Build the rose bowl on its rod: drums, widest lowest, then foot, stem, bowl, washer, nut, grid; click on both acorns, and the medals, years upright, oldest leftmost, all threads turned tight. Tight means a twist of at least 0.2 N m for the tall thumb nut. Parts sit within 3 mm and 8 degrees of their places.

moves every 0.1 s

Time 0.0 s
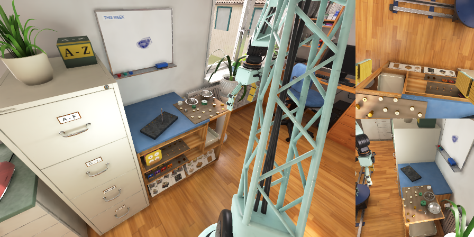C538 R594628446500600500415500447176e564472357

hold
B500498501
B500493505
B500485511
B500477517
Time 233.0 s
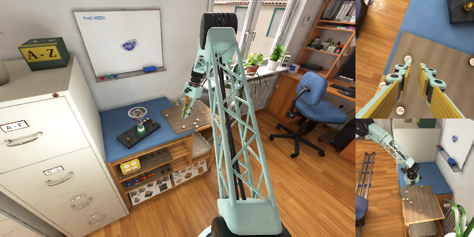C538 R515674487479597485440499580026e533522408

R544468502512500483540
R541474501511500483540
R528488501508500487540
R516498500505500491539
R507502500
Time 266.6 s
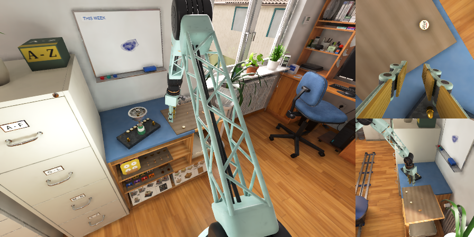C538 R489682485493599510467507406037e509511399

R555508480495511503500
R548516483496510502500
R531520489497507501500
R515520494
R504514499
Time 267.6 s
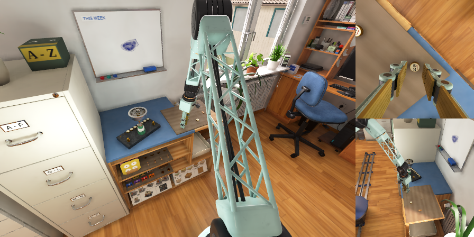C538 R510692478489599506453500411037e524513402

R499512501
R500505500
hold
R500501500
hold
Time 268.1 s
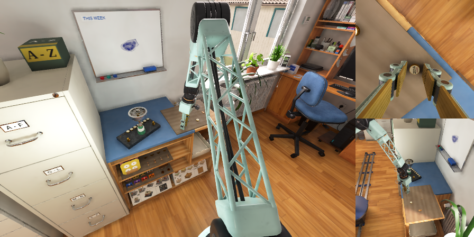C538 R510695478490599506454500411037e523515403

R500500500500500500474
hold
hold
hold
hold
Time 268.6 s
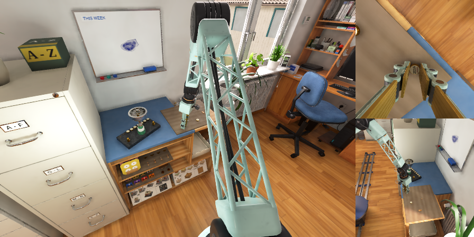C538 R510695478490599506454500411023e523515403

hold
hold
hold
R498489499500501500500
R494477496500503500500
R481468487499509500500
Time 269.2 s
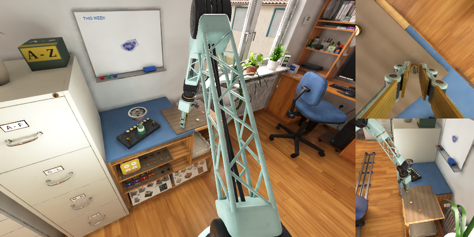C538 R508688477490599507451501413022e523512401

R466468478498515499500
R454476470497520498500
R449485466497523498500
R448494466497524499500
R448497465497524500500
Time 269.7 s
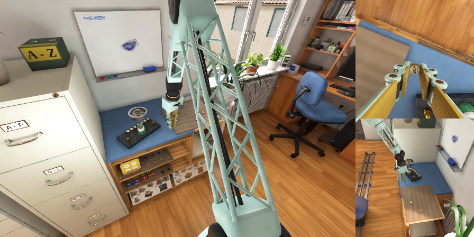C538 R483679460495600507421500439022e506499389

R449498466497523500500
R450500467498523500500
R451499468498523500500
R452499467499522500500
R452499468499522500500
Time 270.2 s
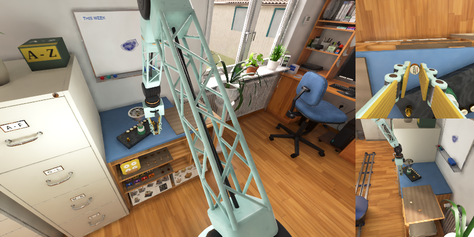C538 R457679443499600507403501478022e486496379

R452499468499523500500
R451499471499523501500
R450499475499524501500
R449499483499525500500
R448500492500526500500
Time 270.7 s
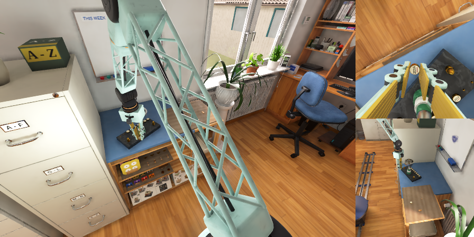C538 R430678431504600507403502523022e466496370

R446499506501528500500
R445499518502530500500
R446499531502530500500
R451502541503528501500
R460510544504524501500
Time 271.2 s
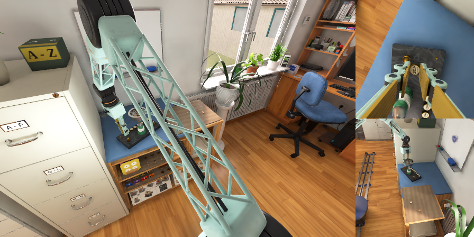C538 R403678445510599505428504570022e449511372

R471520539504519502500
R484525525504511502500
R495524513504504502500
R500514505
R501505501
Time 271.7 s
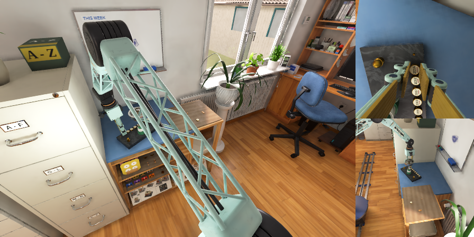C538 R397688454510599507439501579022e444526379

R501499500
hold
hold
hold
R500501500
R500503500
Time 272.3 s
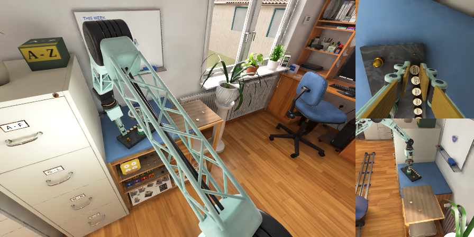C538 R397688454510599507439500579022e444526379

R500505500
R500507500
R500506499
R500505500
R500505499
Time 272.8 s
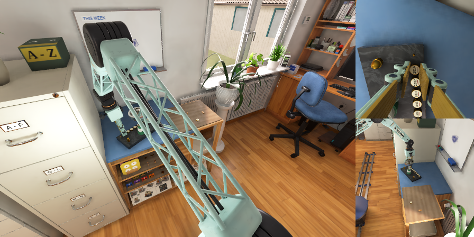C538 R397690454510599508439500579022e443527379

R500506500
R501507500
R501508500
hold
R500507499
R500503499
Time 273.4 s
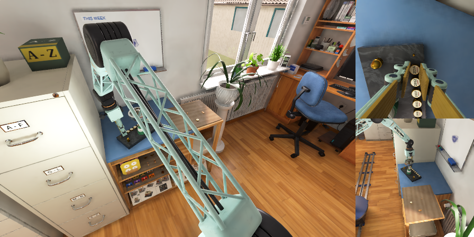C538 R397690454510599508439500579022e443527379

R500500499
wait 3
R500500499500500500510
R500500499500500500507
hold
hold
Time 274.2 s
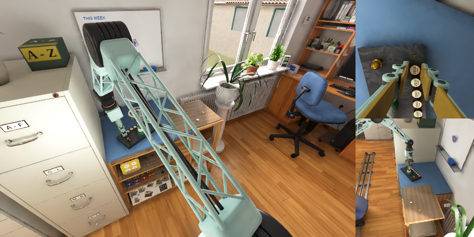C538 R397690454510599508439500579029e443527379

R500500500
hold
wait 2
R500495500
R500489501500500500508
R498485505499499500500
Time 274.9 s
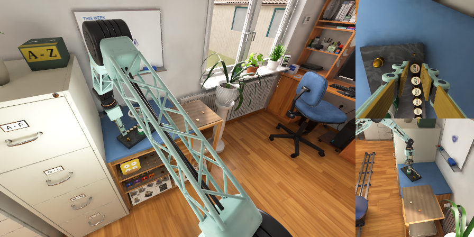C538 R397687454510599508439500579033e444525378

R494485512499498500500
R488490527499494500500
R486495541499490500500
R497500553498487500500
R514502557498486500500
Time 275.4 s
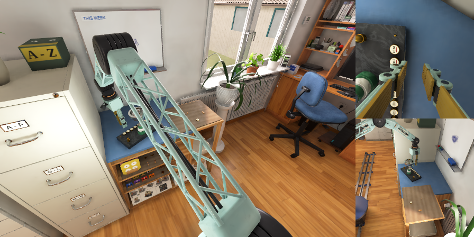C538 R394683473510599505427504568037e445535385

R529501557499486501500
R539502553500486502500
R548501545500485502500
R555500536500485501500
R560500523500485501500
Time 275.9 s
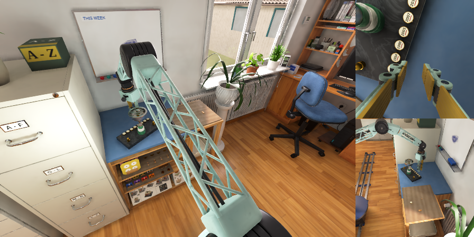C538 R417683496507600504411504546037e459545399

R563499512500486501500
R565498506500487501500
R566499504499487500500
R566500503498486499500
R565499503498486499500
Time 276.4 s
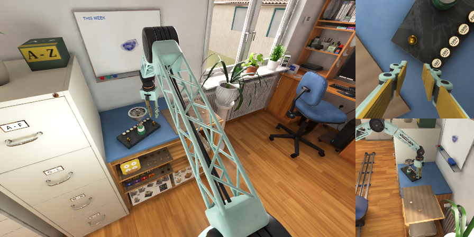C538 R452683499504600504402503521037e480533404

R565499502498487499500
R565500502498487499500
R565500503498487500500
R566500503498487500500
R566499503499487499500
